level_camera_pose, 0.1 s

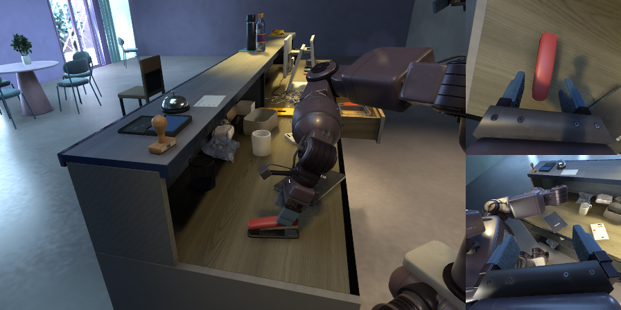R 655 20 997, -85 38 -35, -36 5 93, 94. L 112 474 623, -41 91 3, 7 0 100, 62. Camera 550, -2 44 90, 100 4 0
R664505499415538465464505593094 L528618406459591503507500600062

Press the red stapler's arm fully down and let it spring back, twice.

L529618406460592503507500600024
